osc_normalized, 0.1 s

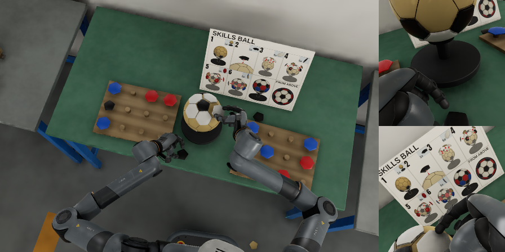R 612 13 1033, 35 78 -52, 67 -59 -45, 20, tips 16 21 123, 26 72 125, 6 45 64, -14 43 57. L 506 167 820, -15 -40 -90, -97 21 7, 17, tips 17 -23 124, 26 -69 125, 6 -44 75, -13 -40 67. Base. Camera 103 66 2334, 32 4 -95, 13 -99 0

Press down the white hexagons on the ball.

[0.000, 0.000, 0.000, 0.000, 0.000, 0.000, 0.89, -0.001, 0.016, -0.001, 0.000, -0.015, -0.001, 0.000, 0.000, 0.000, 0.000, 0.000, 0.000, 0.000, 0.000, 0.000, 0.000, 0.000, 0.000, 0.65, 0.000, 0.000, 0.000, 0.000, 0.000, 0.000, 0.000, 0.000, 0.000, 0.000, 0.000, 0.000, 0.000, 0.000, 0.000]
